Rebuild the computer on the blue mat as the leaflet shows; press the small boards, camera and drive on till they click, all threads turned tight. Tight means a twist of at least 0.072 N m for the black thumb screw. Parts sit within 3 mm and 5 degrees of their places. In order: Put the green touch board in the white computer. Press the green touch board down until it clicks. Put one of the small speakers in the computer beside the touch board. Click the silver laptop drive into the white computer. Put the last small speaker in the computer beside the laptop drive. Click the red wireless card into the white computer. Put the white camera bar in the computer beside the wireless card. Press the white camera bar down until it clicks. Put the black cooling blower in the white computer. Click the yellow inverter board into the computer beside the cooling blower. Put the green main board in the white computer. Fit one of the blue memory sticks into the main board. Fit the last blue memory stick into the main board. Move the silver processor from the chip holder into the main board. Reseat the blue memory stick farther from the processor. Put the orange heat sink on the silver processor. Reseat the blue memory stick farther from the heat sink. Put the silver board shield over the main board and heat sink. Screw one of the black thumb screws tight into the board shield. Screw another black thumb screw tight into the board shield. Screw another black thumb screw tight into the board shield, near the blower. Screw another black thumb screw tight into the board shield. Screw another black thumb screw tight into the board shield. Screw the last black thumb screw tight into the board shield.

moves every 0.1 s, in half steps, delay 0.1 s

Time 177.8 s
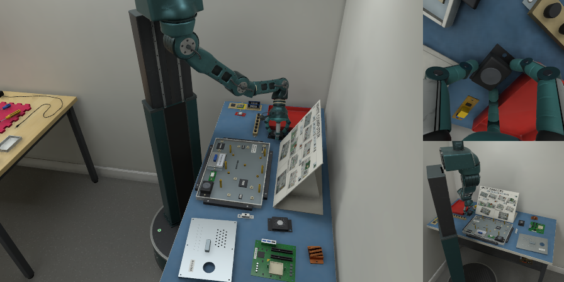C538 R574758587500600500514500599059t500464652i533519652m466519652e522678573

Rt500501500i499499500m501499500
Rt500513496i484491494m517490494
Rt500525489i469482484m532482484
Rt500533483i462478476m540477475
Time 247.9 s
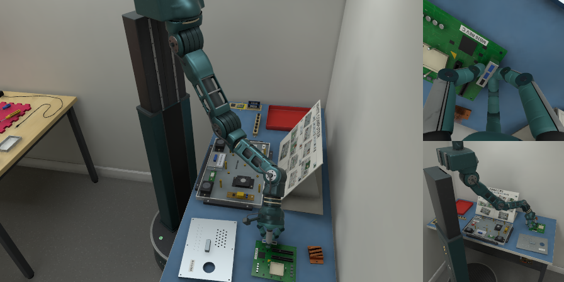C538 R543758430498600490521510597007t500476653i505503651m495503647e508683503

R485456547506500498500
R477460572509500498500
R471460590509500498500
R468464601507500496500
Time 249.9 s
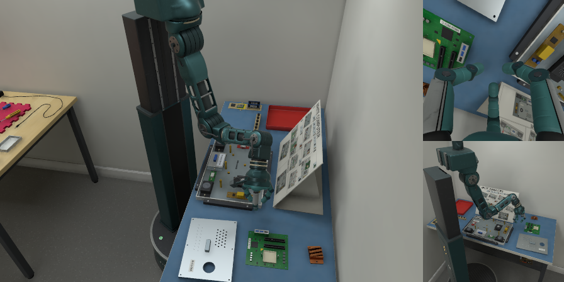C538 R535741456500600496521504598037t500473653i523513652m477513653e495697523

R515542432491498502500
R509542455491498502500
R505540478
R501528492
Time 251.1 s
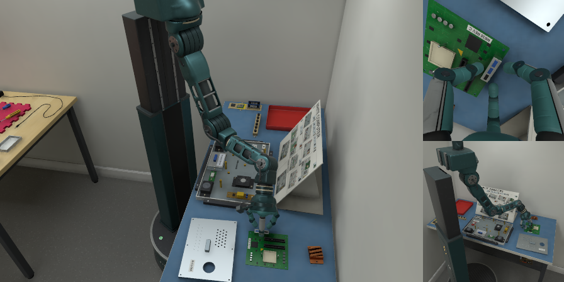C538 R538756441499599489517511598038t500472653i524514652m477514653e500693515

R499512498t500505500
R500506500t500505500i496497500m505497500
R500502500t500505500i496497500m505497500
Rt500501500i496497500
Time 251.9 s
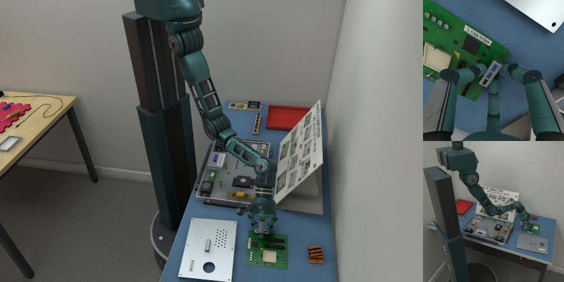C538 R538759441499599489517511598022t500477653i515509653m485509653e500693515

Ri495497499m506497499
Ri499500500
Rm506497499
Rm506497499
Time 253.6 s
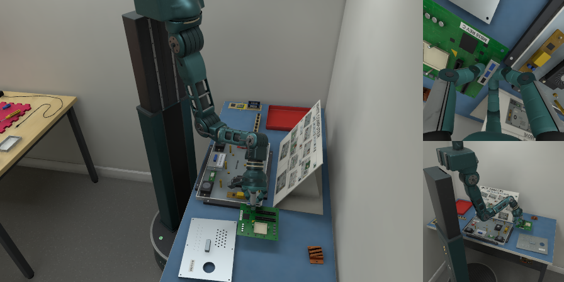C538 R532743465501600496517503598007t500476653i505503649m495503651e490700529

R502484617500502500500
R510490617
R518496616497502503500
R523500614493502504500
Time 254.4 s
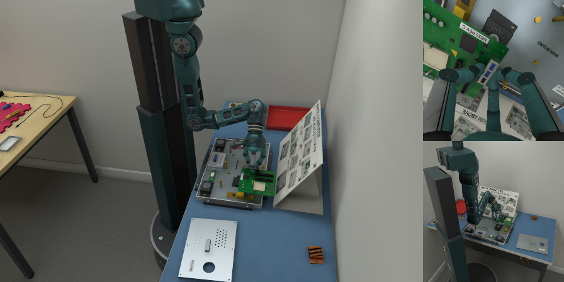C538 R537741511499599488519512597007t500476653i505503649m495503651e478703545

R512502545493500501500
R507500520
hold
hold
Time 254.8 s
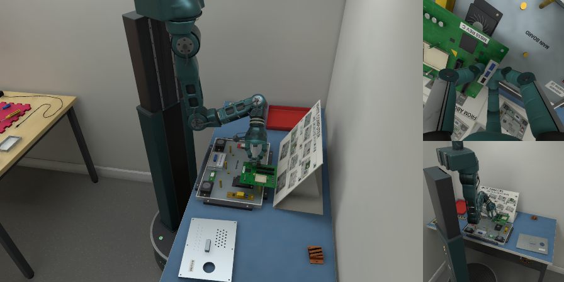C538 R539741518498599483519517597007t500476653i505503649m495503651e479703546

hold
hold
B499500499
B493500493
B482500480
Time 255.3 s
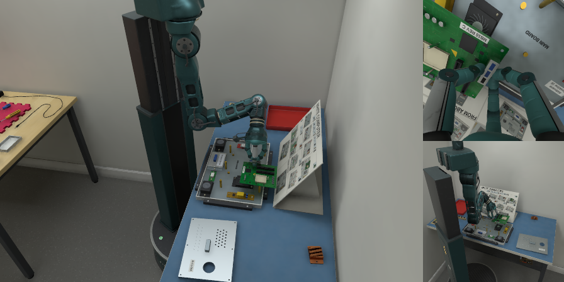C538 R539741518498599484519517597007t500476653i505503649m495503651e479703546

B468501465
B456502451
B445503441
B438504434
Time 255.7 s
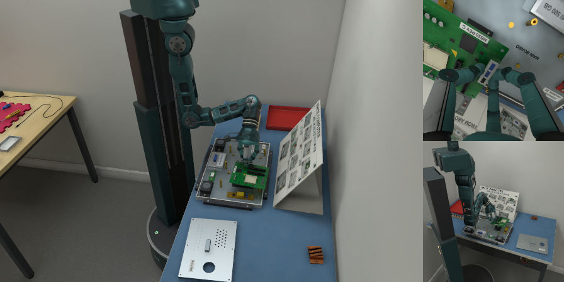C538 R528741519496599484527516595007t500476653i505503649m495503651e470703552

R499498501 B434504429
R500498500497500500500 B434504428
B436504431
B440504436
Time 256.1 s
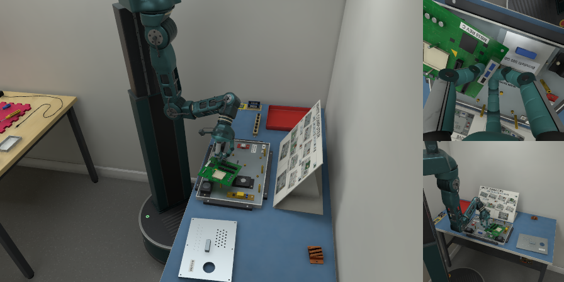C538 R501741527493599485546517587007t500476653i505503649m495503651e451703570

R502500501 B449503445
B459502457
B472501471
B485501486
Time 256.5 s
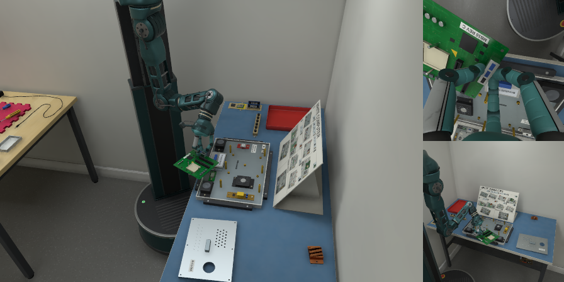C538 R480741538491598485559517579007t500476653i505503649m495503651e439703588

R506500496
hold
hold
hold
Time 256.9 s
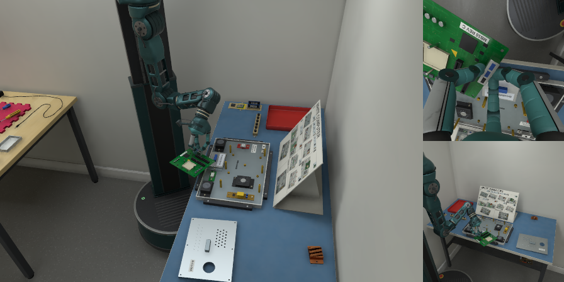C538 R478741540490599486561517577007t500476653i505503649m495503651e437703591

R497498503
hold
hold
hold
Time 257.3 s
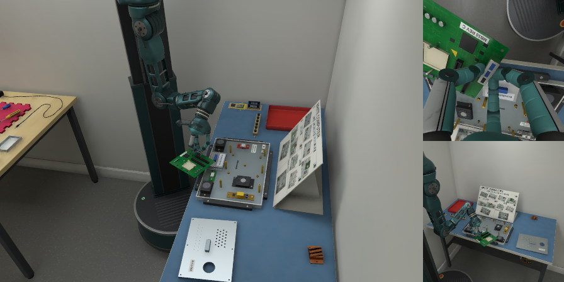C538 R478741540490598486561517577007t500476653i505503649m495503651e437703591

R523496503503494497500
R547494511508488497500
R574490515510480496500
R589490520511476494500
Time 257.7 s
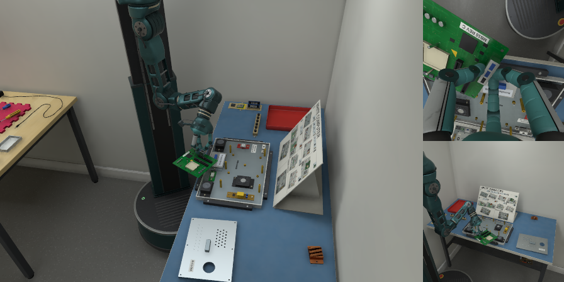C538 R482741540492599488558514580007t500476653i505503649m495503651e440703590

R600490520509474493500
R606492522506472496500
R608494521501472498500
R606496520496474500500
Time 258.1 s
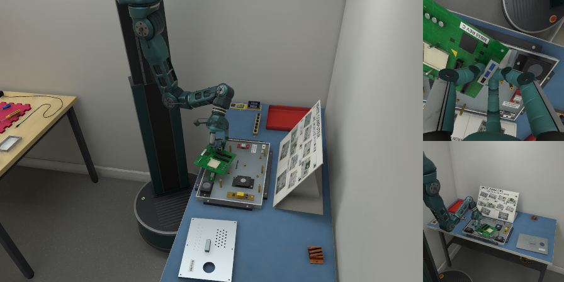C538 R502739544497600494543507590007t500476653i505503649m495503651e452701586

R596500520491476501500
R584504517488480502500
R560512512488484502500
R540520508488490502500
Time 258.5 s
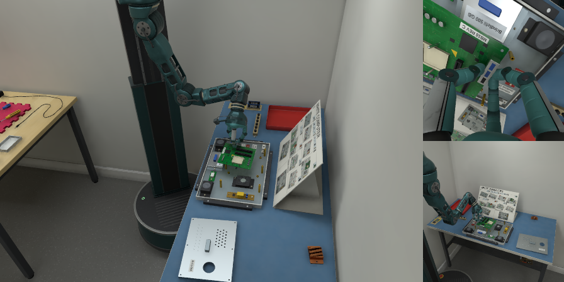C538 R522740548497599489527511596007t500476653i505503649m495503651e465696586

R517520505
R506512502
hold
R498502499
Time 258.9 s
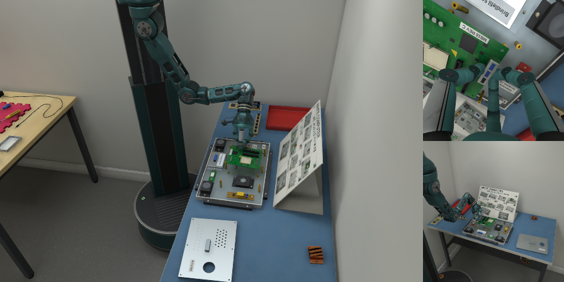C538 R527743549496599484523516596007t500476653i505503649m495503651e469695587

hold
hold
hold
R497500501502498494500
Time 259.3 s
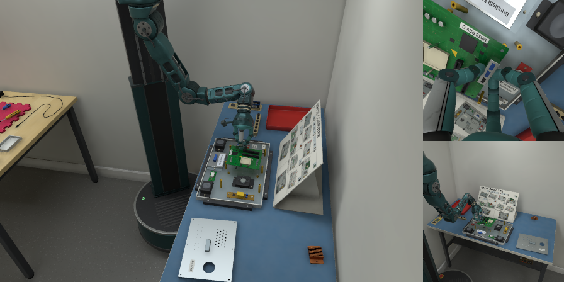C538 R527744549497599484523516596007t500476653i505503649m495503651e468695587

R497502501505498489500
R497504503505498487500
R497504501505498487500
R497512501
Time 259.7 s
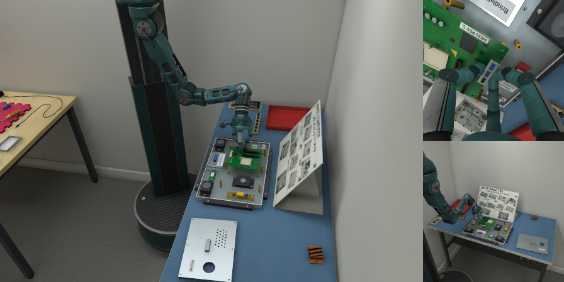C538 R527744550504599488522511597007t500476653i505503649m495503651e465696587

R499520502
R502524501500500500500
R500522500
R500520500
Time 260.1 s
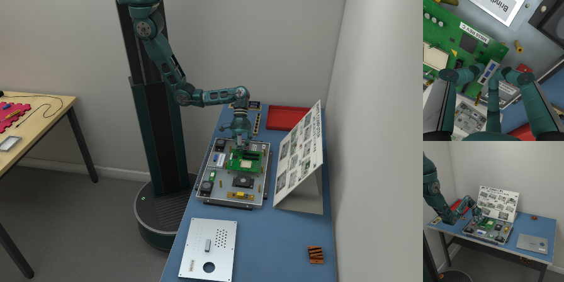C538 R527749550506599489522509597007t500476653i505503649m495503651e463697587

R497518501
R500512500
R500508500
R500508500
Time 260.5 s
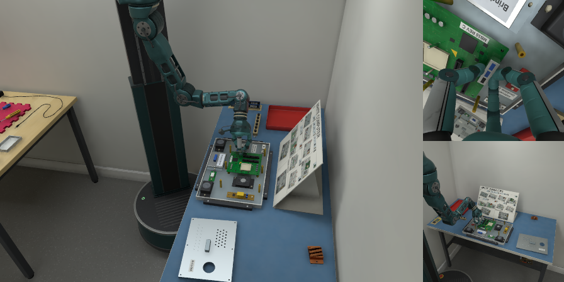C538 R527752550506599490522509597007t500476653i505503649m495503651e463697587

R500510500
R500510500
R500506500
R500502500
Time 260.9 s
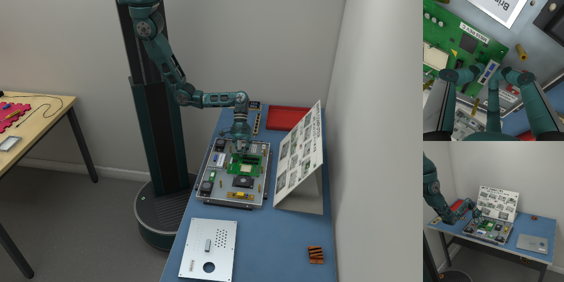C538 R527754550506599490522509597007t500476653i505503649m495503651e463697587

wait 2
R500500500500500500500t500519491i483490487m520489485
R500498500t500501500i499500500m501500500
Rt500499500i501500500m499500500
Rt500499500i501501500m499501500
Rt500499499i501501499m499501499
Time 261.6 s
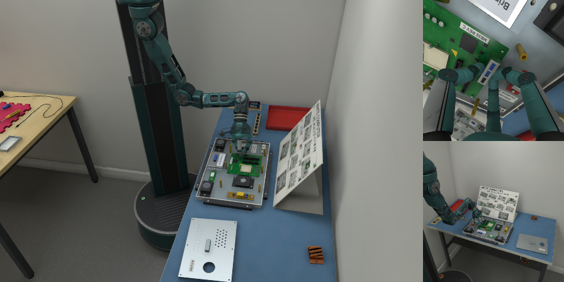C538 R527754550506599490522509597011t500474654i507504650m493504652e463697587

R500498500t500498499i502501499m498501499
R500488500t500496499i509505501m492505500
R499478502i510506502m488507500
R499468502t500499500i510506503m489506501
R498466499t500503500
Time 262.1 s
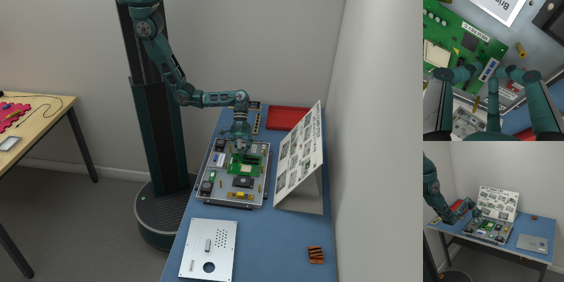C538 R527752550506599489522509597024t500470653i513508650m487508652e463697587

R501476498t500504500
R500490500t500505500i502501501
R500498500t500504500
hold
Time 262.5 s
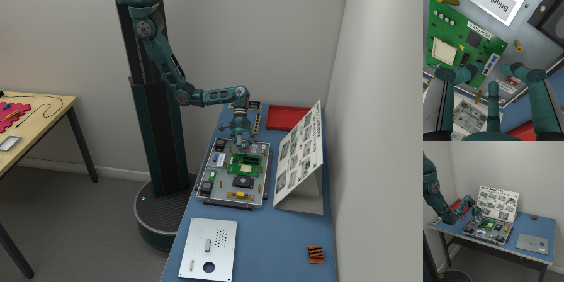C538 R527747550506599489522509597031t500474653i519511652m480511652e463697587

hold
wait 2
R500502500
hold
hold
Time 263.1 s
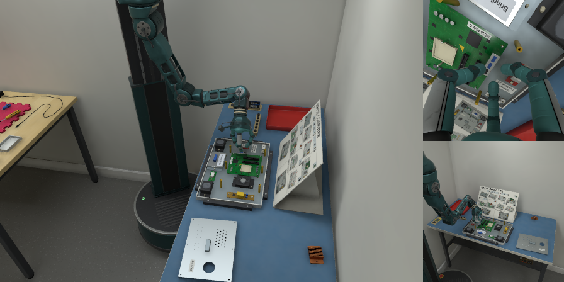C538 R527747550506599489522509597030t500476653i520511652m480512652e463697587

hold
Rt500497501i503502501m497502501
Rt500483505i516509505m485509505
Rt500461505i534520505m466520505
Rt500448500i545526500m455526500
Rt500459496i539523495m461523495
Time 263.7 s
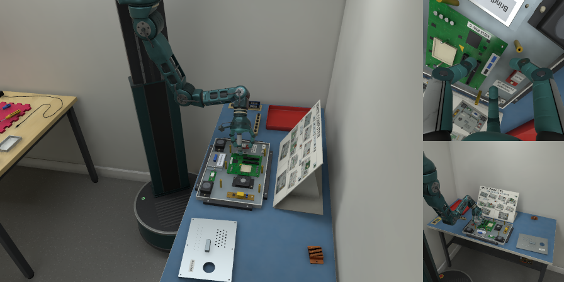C538 R527747550506599489522509597080t500450658i541524658m459524658e463697587

Rt500474494
Rt500488496
hold
hold
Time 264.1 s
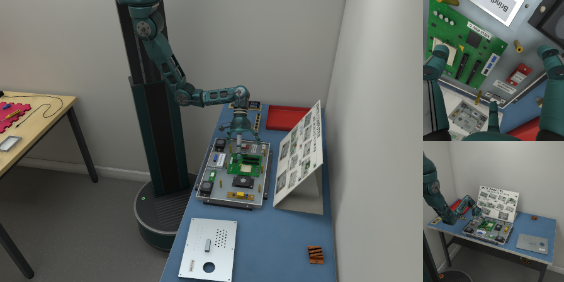C538 R527747550506599489522509597148t500415652i572542653m428542653e463697587

Rt500501500
hold
R500494506502496501500t500510500i495497500m505497500
R501486518505490504500t500513500i490494500m510494500
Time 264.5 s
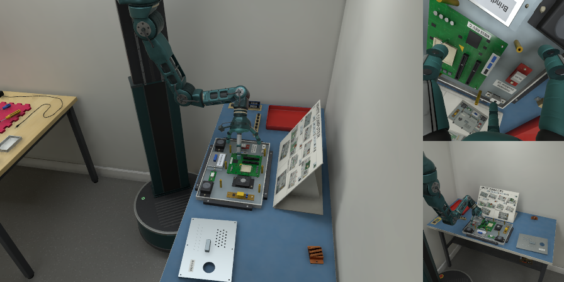C538 R527747550506599489522509597148t500415652i573542652m427542652e463697587

R501484533507482505500t500512500i489494500m511494500
R502488546506474507500t500509500i490494500m510494500
R502496557506470507500t500506500i490494500m510494500
R504500564507466505500t500505500i490494500m510494500
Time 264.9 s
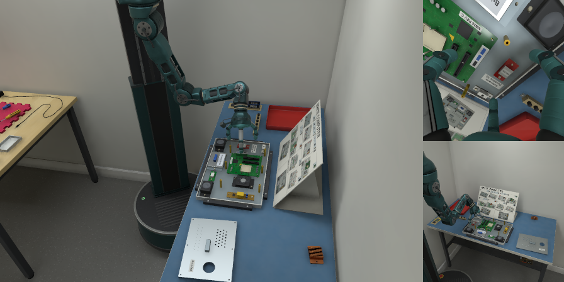C538 R527745557503600494507506600122t500430652i560535653m440535653e463697588

R501502565507466505500t500505500i490494500m510494500
R502502564505464504500t500506500i490494500m510494500
R504502564504464502500t500508500i490494500m510494500
R503502566502464501500t500509500i490494500m510494500
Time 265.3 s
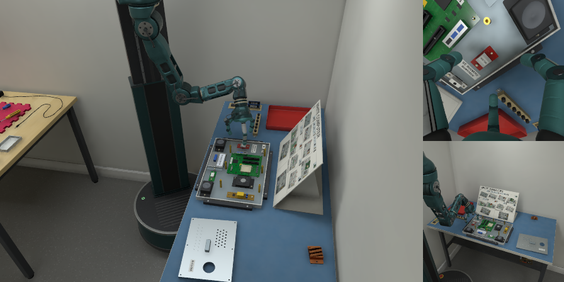C538 R528745571501600498483502598099t500437652i548528653m452528653e460699592

R503502566502466501500t500509500i490494496m510494496
R503504566502466501500t500509500i490494491m510494491
R501504565502464501500t500508500i490494487m510494487
R504504564502464501500t500511498i490494488m510494488
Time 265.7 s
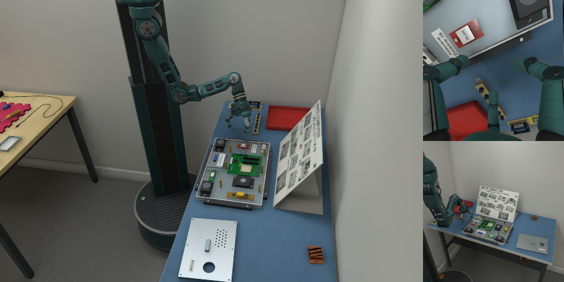C538 R528746585500600499459501591071t500448652i534520647m466520647e457700595

R504504564502464501500t500512492i496498493m504498493
R503504566502464501500t500512489i496498496m503498496
R501504565502464501500t500512487
R501504565502466501500t500509496i496498498m504498498
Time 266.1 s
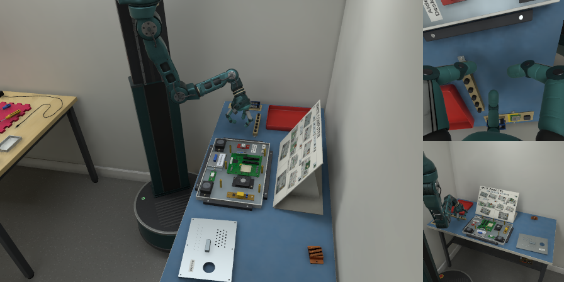C538 R529746598500600499437500577050t500463644i527516637m473516637e455700598

R501504565500466500500t500509499i487493493m513492493
R503504566501464498500t500497502i500500501m501500500
R503504566501464498500t500499496i503502502
R503504566502464501500t500498497
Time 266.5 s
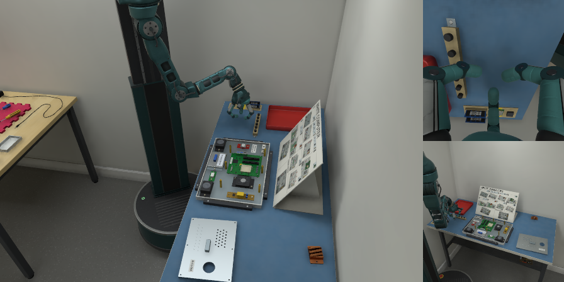C538 R530747612500600499419501559036t500469641i521512634m479512634e454700600

R503504566502466501500t500501497
R504504564500464500500t500501499
R503504566500464500500
R503504566501464498500t500500499
